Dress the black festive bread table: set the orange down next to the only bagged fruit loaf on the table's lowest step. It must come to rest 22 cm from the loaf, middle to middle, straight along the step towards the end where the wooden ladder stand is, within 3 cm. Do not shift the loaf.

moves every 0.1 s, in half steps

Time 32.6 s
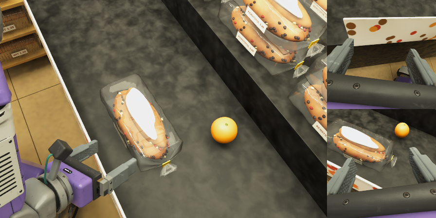C559 R481650315558548566581469450094e444559317 L372651443578561513520496402094e299550410

hold
R517500511501506504500
R543500528500514508500
R565504543501522512500
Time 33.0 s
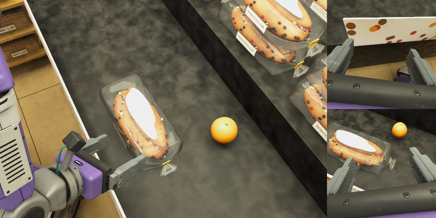C559 R487650319561550562579473445094e443557319 L371651443578561513520496402094e299550410

R572510550501528514500
R572514548501532516500
R567514545500534518500
R562516542500534518500
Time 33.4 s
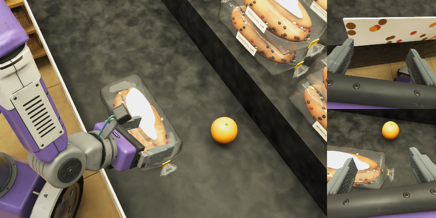C559 R503653329567558547566483427094e441553327 L372651443578561513520496402094e299550410

R557520539500534518500
R557522537502534518500
R555522537501532516500
R553526536499532516500
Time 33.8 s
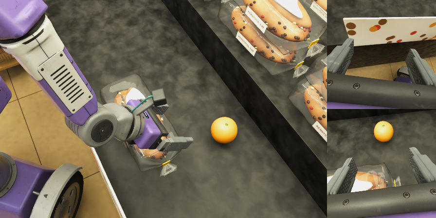C559 R515658338568566531548492413094e442553332 L371651443578561513520496402094e299550410

R555528535500532518500
R555532535500532518500
R557536535499534516500
R557542535501534516500
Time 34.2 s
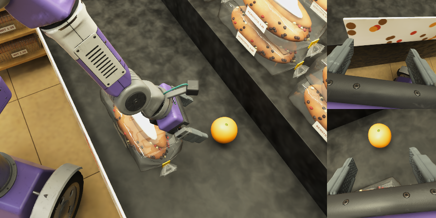C559 R527666345564575515526497403094e448558338 L371651443578561513520496402094e299550410

R561550534502532518500
R557554527501528516500e549554557
R549552518501522512500e542554552
R535536509499514506500e529540531
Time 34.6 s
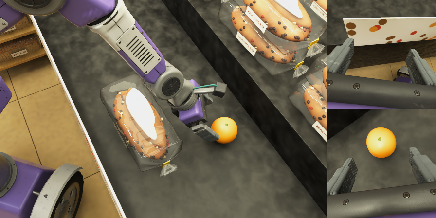C559 R538676351558581505508501400094e458569348 L372651443578561513520496402094e299550410

hold
hold
hold
R504504499
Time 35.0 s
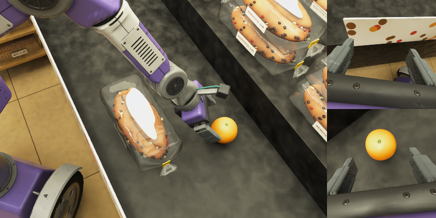C559 R540678351557582504506500400094e460571349 L371651443578561513520496402094e299550410

R517524502
R531544503498500500500
R538554504
R537554502
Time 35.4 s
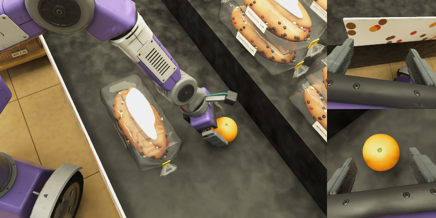C559 R546687352557582503506499400094e465579350 L372651443578561513520496402094e299550410

R531544501
R525534501
R519526502
R515520501
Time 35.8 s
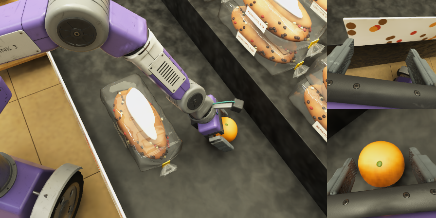C559 R552695352557582503506500400094e470588349 L372651443578561513520496402094e299550410

R508512500
hold
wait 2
R500500500500500500470
hold
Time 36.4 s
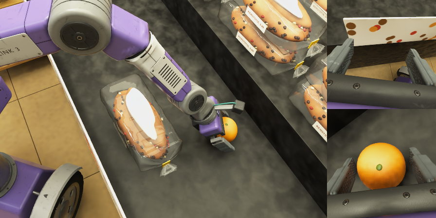C559 R552696352557582503506500400094e470590349 L372651443578561513520496402094e299550410

hold
hold
hold
hold
